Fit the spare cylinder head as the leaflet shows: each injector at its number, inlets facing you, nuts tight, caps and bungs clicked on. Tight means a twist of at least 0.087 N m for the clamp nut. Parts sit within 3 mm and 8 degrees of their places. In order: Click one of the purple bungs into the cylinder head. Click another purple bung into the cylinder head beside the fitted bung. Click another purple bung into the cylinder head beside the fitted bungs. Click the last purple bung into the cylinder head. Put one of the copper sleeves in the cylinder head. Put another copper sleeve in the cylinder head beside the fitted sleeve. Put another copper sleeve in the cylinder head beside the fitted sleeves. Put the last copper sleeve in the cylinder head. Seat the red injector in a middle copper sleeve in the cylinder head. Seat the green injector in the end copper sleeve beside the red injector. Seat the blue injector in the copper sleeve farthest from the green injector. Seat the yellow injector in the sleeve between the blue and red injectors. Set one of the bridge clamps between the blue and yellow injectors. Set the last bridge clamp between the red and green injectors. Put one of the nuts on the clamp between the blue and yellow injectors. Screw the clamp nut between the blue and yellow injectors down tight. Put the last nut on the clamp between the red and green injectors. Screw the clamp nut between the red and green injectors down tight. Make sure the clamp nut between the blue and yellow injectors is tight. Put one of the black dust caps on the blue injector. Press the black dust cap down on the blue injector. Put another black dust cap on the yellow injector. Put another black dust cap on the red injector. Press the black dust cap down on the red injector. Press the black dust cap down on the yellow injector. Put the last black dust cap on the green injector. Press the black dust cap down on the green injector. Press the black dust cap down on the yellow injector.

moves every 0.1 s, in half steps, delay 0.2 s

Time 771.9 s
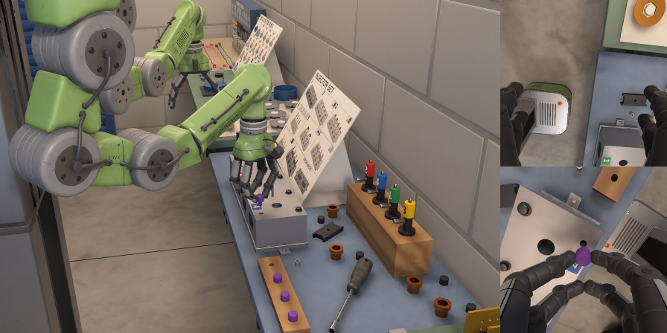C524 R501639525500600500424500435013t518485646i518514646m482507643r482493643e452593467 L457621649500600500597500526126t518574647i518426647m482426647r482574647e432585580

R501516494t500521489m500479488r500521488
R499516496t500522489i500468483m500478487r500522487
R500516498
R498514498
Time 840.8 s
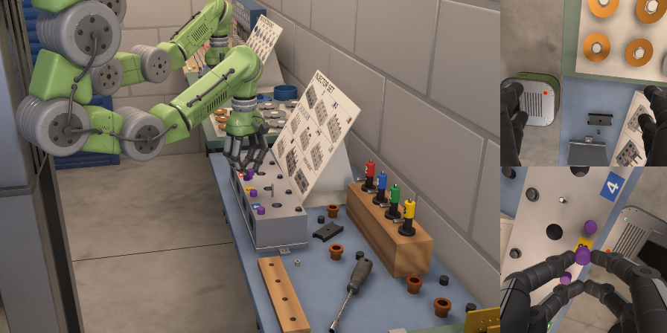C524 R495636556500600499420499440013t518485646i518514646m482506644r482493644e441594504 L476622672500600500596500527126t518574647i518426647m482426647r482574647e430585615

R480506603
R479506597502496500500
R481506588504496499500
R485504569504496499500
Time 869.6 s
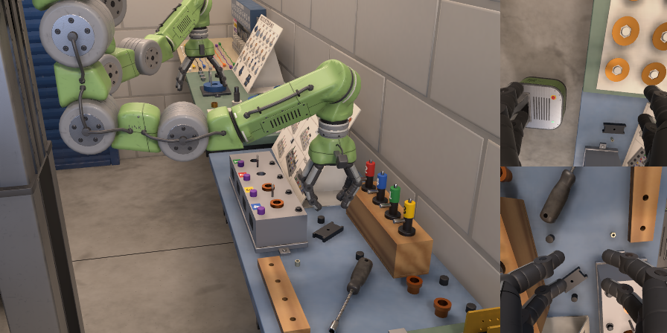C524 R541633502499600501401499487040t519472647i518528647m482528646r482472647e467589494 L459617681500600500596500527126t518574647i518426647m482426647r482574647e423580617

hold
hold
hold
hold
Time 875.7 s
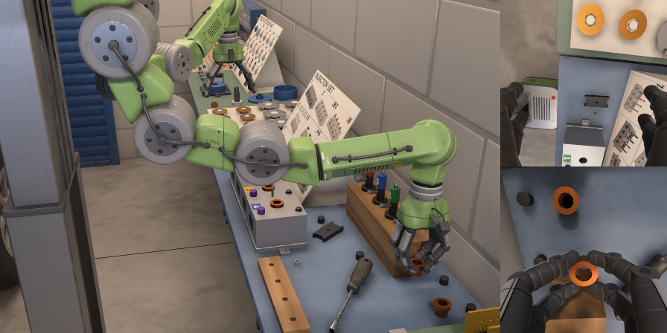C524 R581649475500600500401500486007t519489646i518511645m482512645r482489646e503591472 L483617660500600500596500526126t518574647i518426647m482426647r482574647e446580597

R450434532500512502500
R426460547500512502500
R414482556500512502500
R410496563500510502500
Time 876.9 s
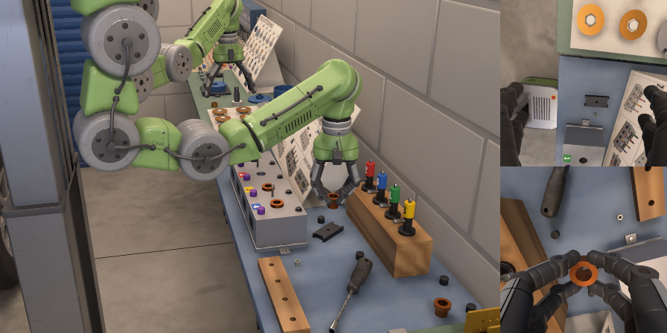C524 R542634513501600500400501509006t519489646i518511645m482511645r482489646e475594481 L483616660500600500596500527126t518574647i518426647m482426647r482574647e447580597

R467500602502510502500
R463500600502510502500
R456500598502510500500
R447504594502510500500
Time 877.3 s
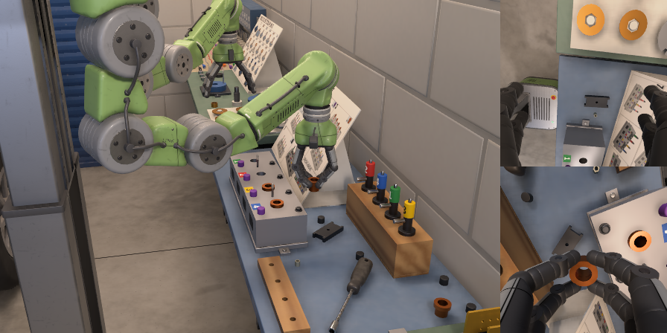C524 R534635537500600500402500517006t519489646i518511645m482511645r482489646e476594492 L483617660500600500596500527126t518574647i518426647m482426647r482574647e447580597

R440506591502510500500
R438508588502510500500
R437508586502510500500
R438508581502510500500
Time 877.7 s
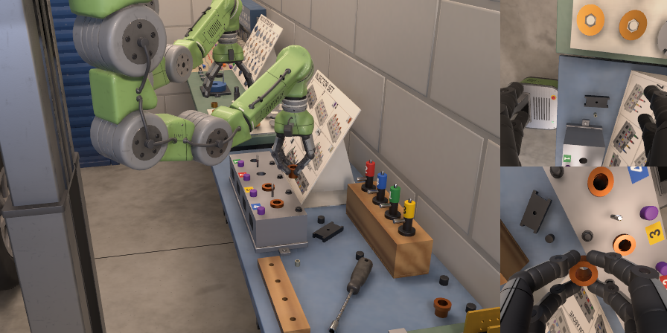C524 R524636555500600499403500524006t519489646i518511645m482511645r482489646e475595499 L483617660500600500596500527126t518574647i518426647m482426647r482574647e447580597

R439508577502510502500
R449506565502508502500
R462504549502506500500
R475502528502504500500
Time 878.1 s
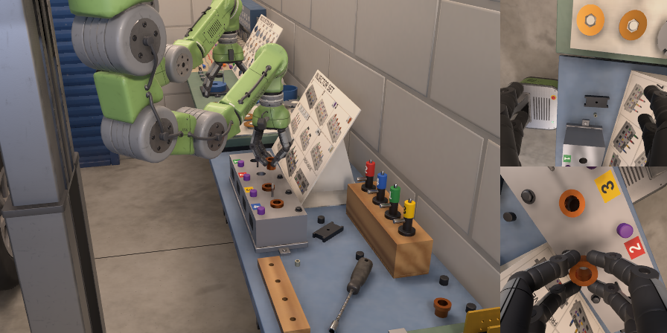C524 R510638574500600499405500531006t519489646i518511645m482511645r482489646e472596510 L483617660500600500596500527126t518574647i518426647m482426647r482574647e447580597

R488498511
hold
hold
hold
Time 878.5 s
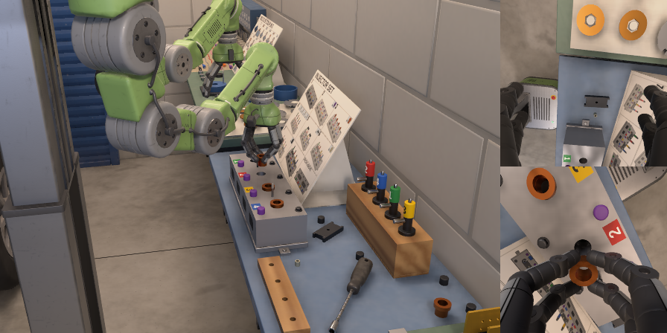C524 R507639578500600500406500533006t519489646i518511645m482511645r482489646e471596513 L483617660500600500596500527126t518574647i518426647m482426647r482574647e447580597

hold
hold
R499498496
R501498494
hold
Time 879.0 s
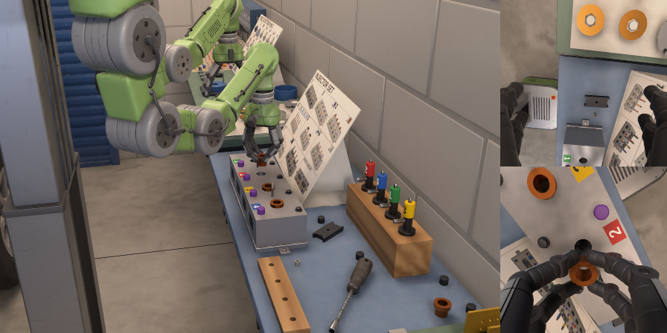C524 R507639578500600500406500533006t519489646i518511645m482511645r482489646e471596513 L483617660500600500596500527126t518574647i518426647m482426647r482574647e447580597

hold
R498498498
R497500497502500500500
R494506483515500503500
R491510469530500506500
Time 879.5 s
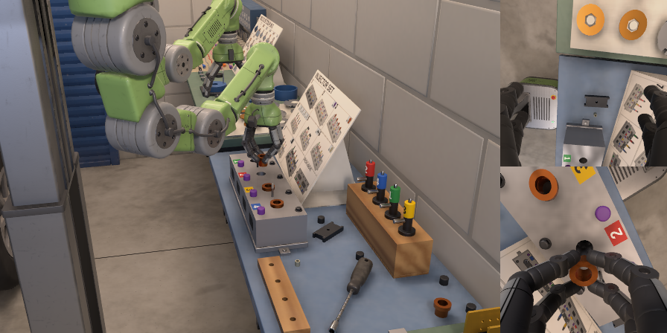C524 R507639578500600500406500533006t519489646i518511645m482511645r482489646e471596512 L483617660500600500596500527126t518574647i518426647m482426647r482574647e447580597

R493514469536500506500
R497512478536500506500
R499512488524500505500
R499512494511500504500
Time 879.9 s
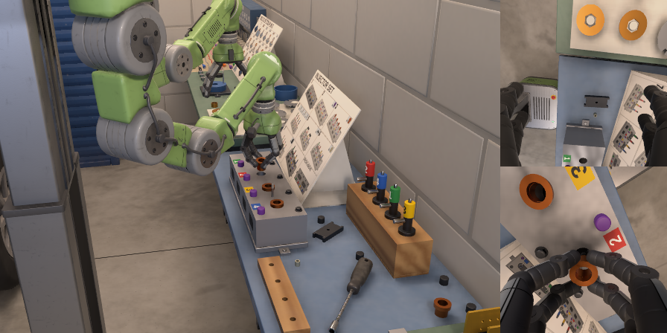C524 R506641574497598518406491532006t519489646i518511645m482511645r482489646e468605502 L483617660500600500596500527126t518574647i518426647m482426647r482574647e447580597

R500510498
R499508496
R500504492
R500502490496500499500
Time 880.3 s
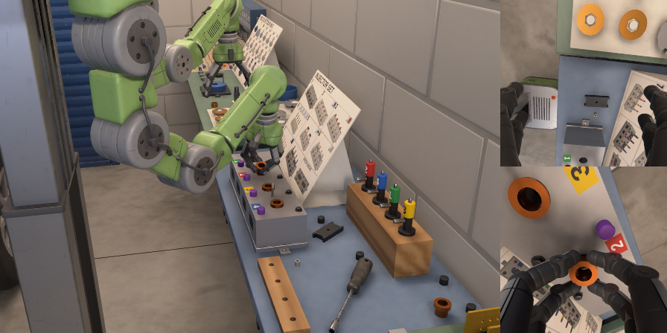C524 R506644573494596529406485531006t519489646i518511645m482511645r482489646e467609496 L483617660500600500596500527126t518574647i518426647m482426647r482574647e447580597

R498500498483500496500
R497502507468500493500
R496504511461500492500
R496504511464500494500
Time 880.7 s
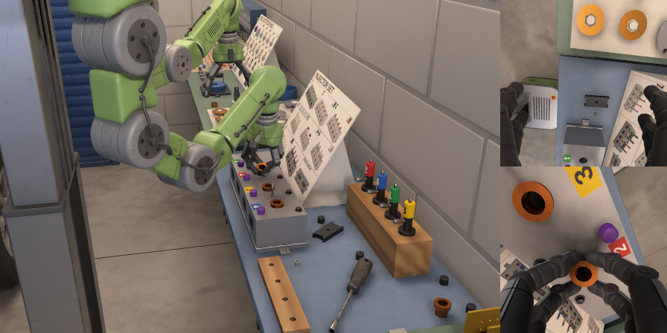C524 R506644573495597524406488531005t519490646i518511645m482511645r482489646e467608498 L482617660500600500596500527126t518574647i518426647m482426647r482574647e447580597

R495502507478500495500
hold
R498498498
hold
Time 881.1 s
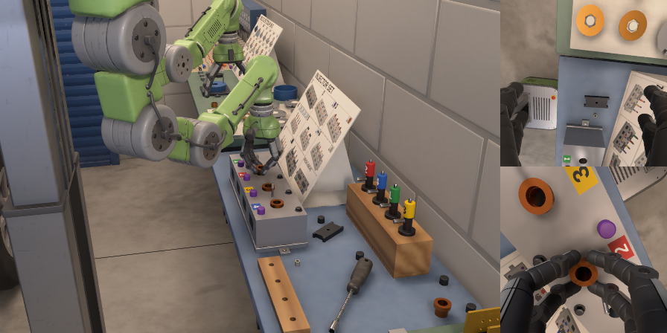C524 R506645575500600500406500533005t519490646i518511645m482511645r482489646e469601508 L483617661500600500596500527126t518574647i518426647m482426647r482574647e447580597

hold
hold
hold
hold
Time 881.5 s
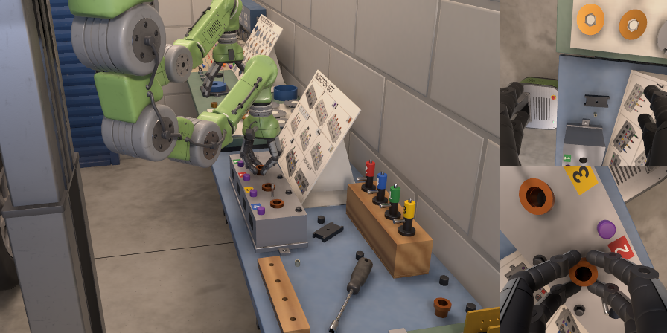C524 R506645574500600500406500533005t519490646i518511645m482511645r482489646e469601509 L483617660500600500596500526126t518574647i518426647m482426647r482574647e447580597

R499502496t499500499i500497499m500497499r500504498
R499506496t499493500i500505500m500505500r500495499
Rt499485501i500514501m500514501r500486500
R498500498t500484501i500516501m500516501r500483501
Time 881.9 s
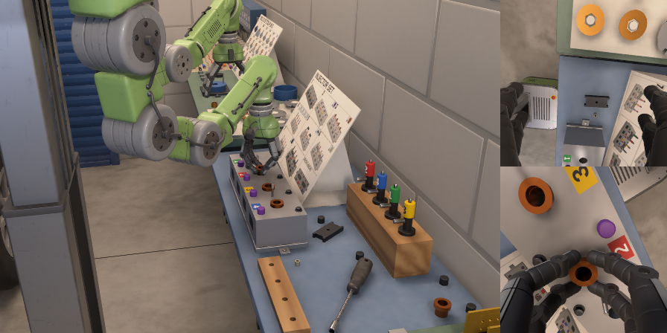C524 R506646575500600500406500533005t519490645i518511645m482511645r482489646e469601509 L483617660500600500596500527126t518574647i518426647m482426647r482574647e447580597

Rt500488501i500514501m500513501r500486501
R498498498i500507501r500493501
R500494498t500498500i500503500
R499490496
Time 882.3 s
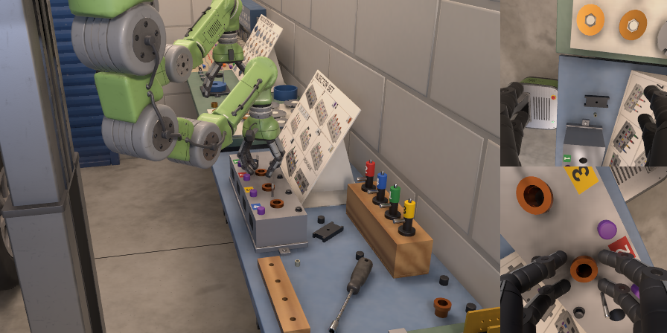C524 R506646575500600500406500533036t519474646i518525646m482526646r482475646e469601509 L483617660500600500596500527126t518574647i518426647m482426647r482574647e447580597

R501476494
R504466489
R509474484500506500500
R513488477500514500500
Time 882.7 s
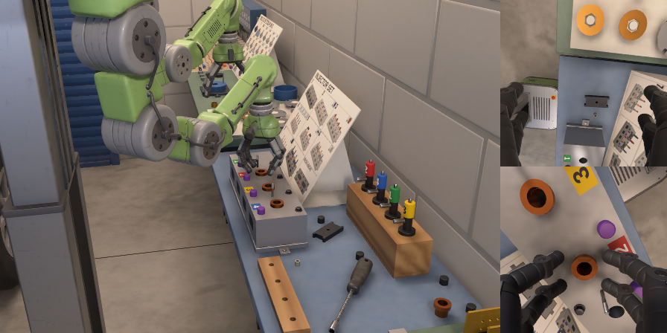C524 R506644574500600500406500533040t519472646i518528646m482528646r482472647e469600509 L483617660500600500596500527126t518574647i518426647m482426647r482574647e447580597

R519496467498518500500
R527496457498522500500
R539498444500528500500
R548500430500534500500
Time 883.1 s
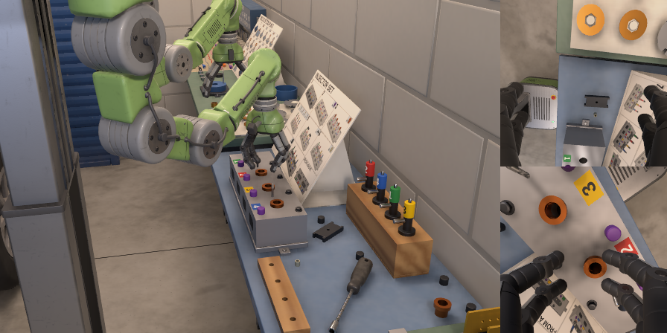C524 R509641570500600500409500541040t519472646i518528646m482528646r482472647e470600506 L483617660500600500596500527126t518574647i518426647m482426647r482574647e447580597

R551500423500538500500
R551498423500538500500
R551498425500538500500
R551500425498538500500
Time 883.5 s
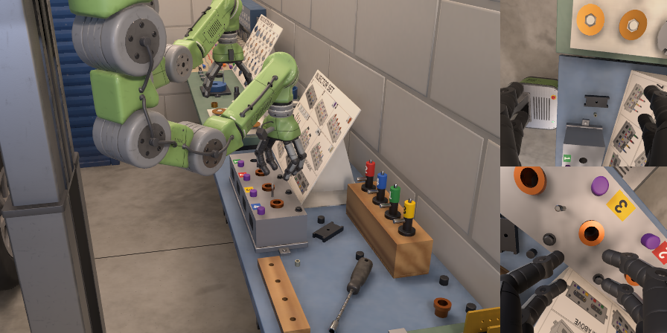C524 R520640554500600501423499564040t519472646i518528646m482528646r482472647e472602497 L483617660500600500596500527126t518574647i518426647m482426647r482574647e447580597

R549500424498538500500
R546500420498538500500
R541498419500538498500
R535498416500538498500
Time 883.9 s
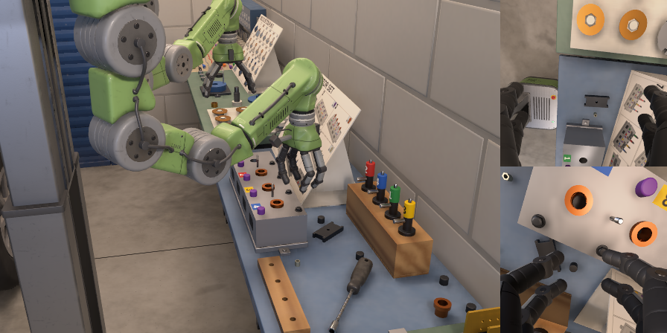C524 R530640540500600501441499581040t519472646i518528646m482528646r482472647e474603492 L483617660500600500596500527126t518574647i518426647m482426647r482574647e447580597

R532498413498538500500
R529500411498538500500
R526500412498538500500
R526500412498538498500
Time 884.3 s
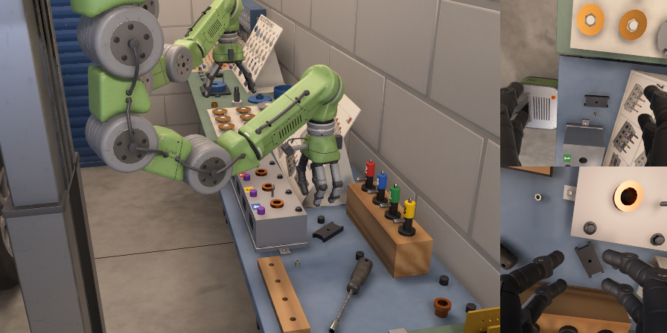C524 R539640520500600501470499595040t519472646i518528646m482528646r482472647e476604484 L483617660500600500596500527126t518574647i518426647m482426647r482574647e447580597

R528498414500538498500
R532498415500538500500
R537498418498538500500
R540500421498536500500
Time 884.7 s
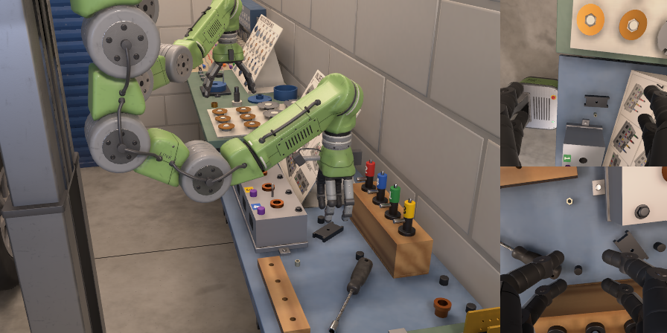C524 R545640502500600501498499600040t519472646i518528646m482528646r482472647e477605478 L483617660500600500596500527126t518574647i518426647m482426647r482574647e447580597

R545500425500538500500
R550500429500538498500
R557498432498538498500
R559498436498538498500
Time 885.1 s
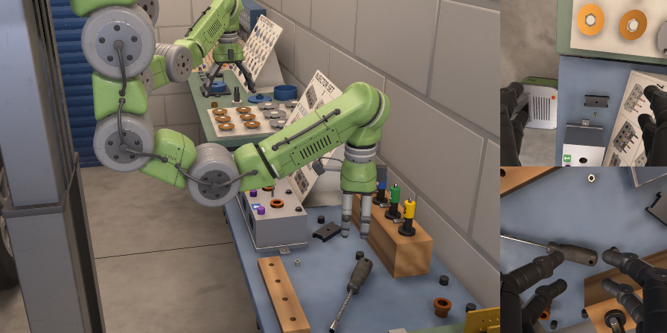C524 R553641488499600501522499597040t519472646i518528646m482528646r482472647e482604475 L483617660500600500596500527126t518574647i518426647m482426647r482574647e447580597

R565498441500538498500
R569498444500536498500
R568498446500536498500
R564496449500536498500
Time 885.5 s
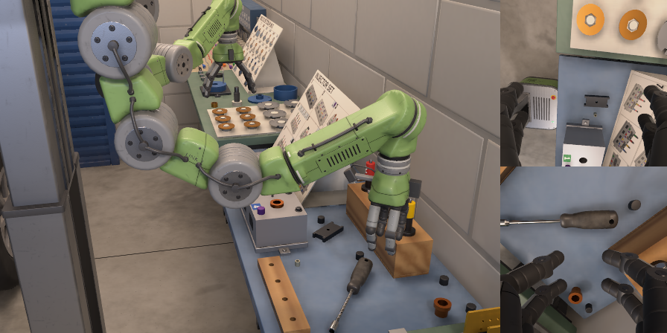C524 R568641473500600500552500586040t519472646i518528646m482528646r482472647e497602470 L483617660500600500596500527126t518574647i518426647m482426647r482574647e447580597

R552498458500534498500
R540498469500532498500
R531506475500528498500
R530514477499528496500
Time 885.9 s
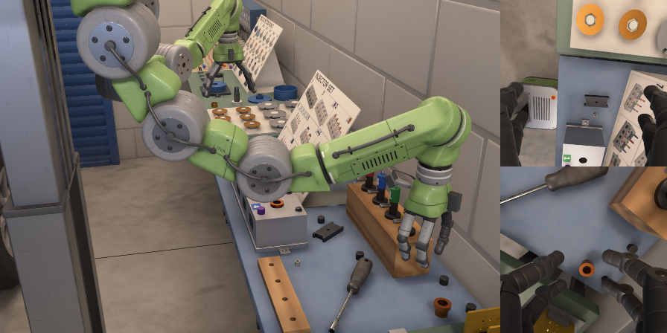C524 R580641463499600500570501571040t519472646i518528646m482528646r482472647e506597467 L483617660500600500596500527126t518574647i518426647m482426647r482574647e447580597

R526538480500528498500
R523556483500526498500
R512558489500522498500
R503546497502518498500
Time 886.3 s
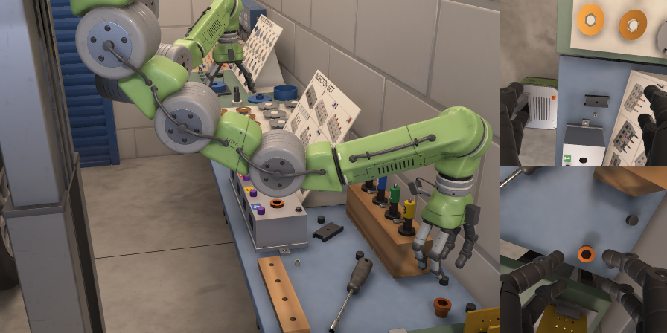C524 R587645458499600500584501555041t519472646i518528646m482528646r482472647e511594464 L482617660500600500596500527126t518574647i518426647m482426647r482574647e446580597

R498526500501510496500
hold
R496498501500500498500
hold
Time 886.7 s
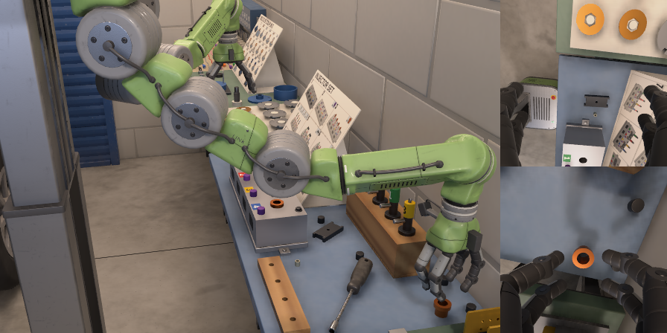C524 R589655457500600500590500543041t519472646i518528646m482528646r482472647e512594463 L483617660500600500596500526126t518574647i518426647m482426647r482574647e446580597

R498502500t500502500i500498500m500498500r500503500
R498524498t500508500i500492500m500493500r500509500
R497544497t500511500i500488500m500489500r500512500
R497546497t500511500i500488500m500489500r500512500
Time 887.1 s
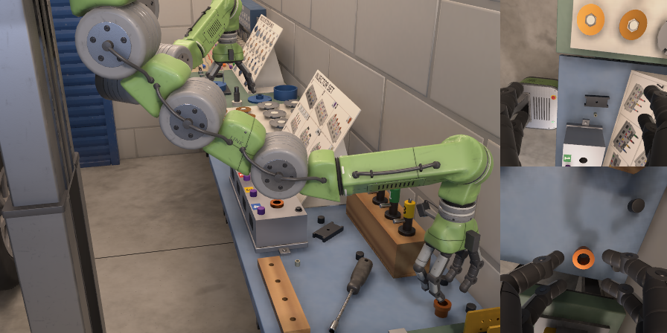C524 R589655457500600500590500543040t519472646i518528646m482528646r482472647e511595464 L483617660500600500596500527126t518574647i518426647m482426647r482574647e447580597

R498536498500500500500t500511500i500488500m500489500r500511500
R498520500t500504500i500495500m500494500r500506500
Rt500505500i500495500m500496500r500505500
R498498498t500501500i500499499m500499500r500502499
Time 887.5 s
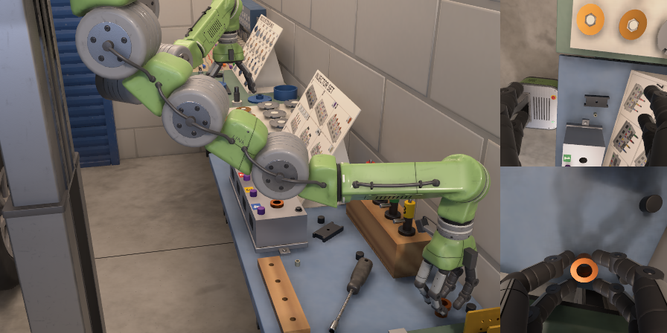C524 R589664457500600500590500543014t519485646i518516647m482517646r482485647e512595463 L483617660500600500596500527126t518574647i518426647m482426647r482574647e447580597

Rt500504498i500494497m500495498r500507497
Rt500505497i500491496m500492497r500509496
hold
hold
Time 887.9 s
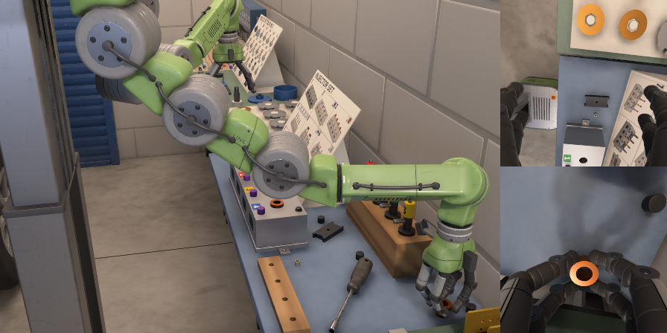C524 R589665457500600500590500543008t519488646i518512646m482513646r482489646e512594463 L483617660500600500596500527126t518574647i518426647m482426647r482574647e447580597

hold
hold
R496494501
R497478503
R493458508500498500500
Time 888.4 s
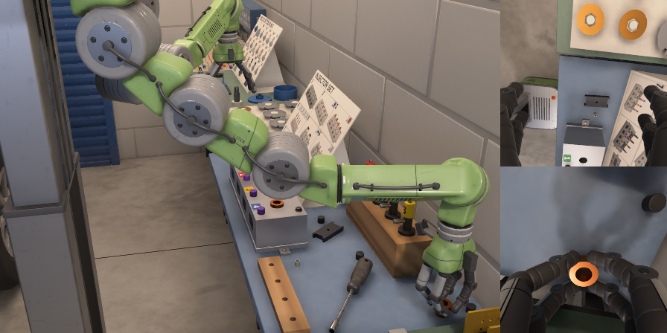C524 R589665457500600500590500543006t519489645i518511646m482512646r482489646e512595463 L483617660500600500596500527126t518574647i518426647m482426647r482574647e446580597

R486444520500490500500
R475440534500480500500
R466434551500472500500
R462430560500466502500
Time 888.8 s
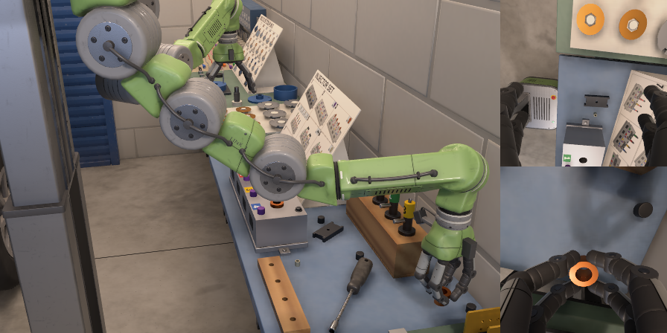C524 R587656460500600500588500547006t519489645i518511646m482512646r482489646e509598466 L483617660500600500596500527126t518574647i518426647m482426647r482574647e446580597

R459428566500462502500
R458426569498462502500
R456424571498462502500
R456424571500460502500
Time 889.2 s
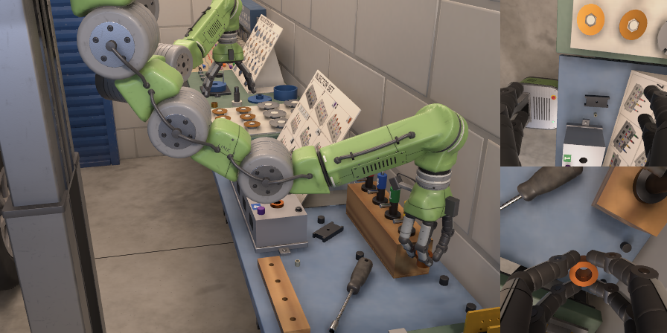C524 R580643471501600500576499565006t519489645i518511645m482512646r482489646e505600470 L483617660500600500596500527126t518574647i518426647m482426647r482574647e447580597

R456424571500460502500
R456424569500460502500
R456424567501460504500
R458426569501462504500
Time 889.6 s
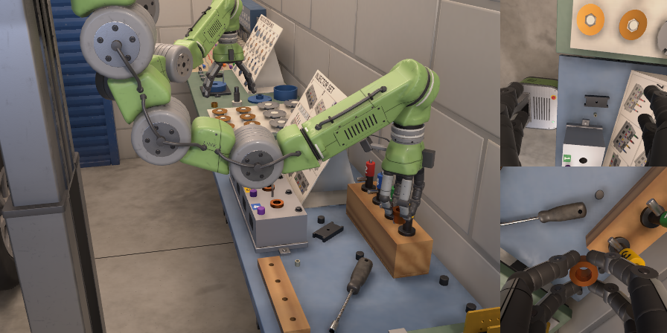C524 R570625488502600500552499586006t519489645i518511645m482512646r482489646e498590478 L483617660500600500596500527126t518574647i518426647m482426647r482574647e447580597

R460434570500462502500
R461442572500460502500
R456456579500460502500
R454466588500462502500
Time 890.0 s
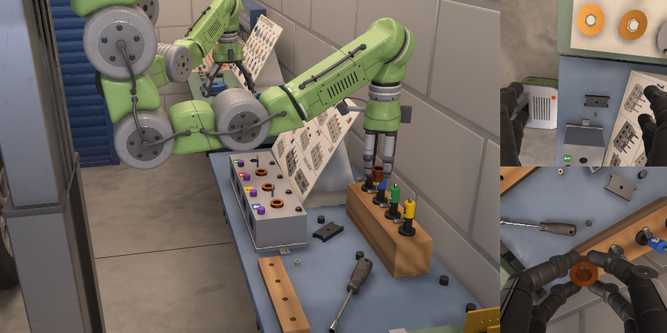C524 R562611503501600500525500597006t519489645i518511645m482512646r482489646e492575483 L483617660500600500596500527126t518574647i518426647m482426647r482574647e447580597

R449480595500464502500
R446490596500464500500
R443496593500464500500
R440498591502462502500
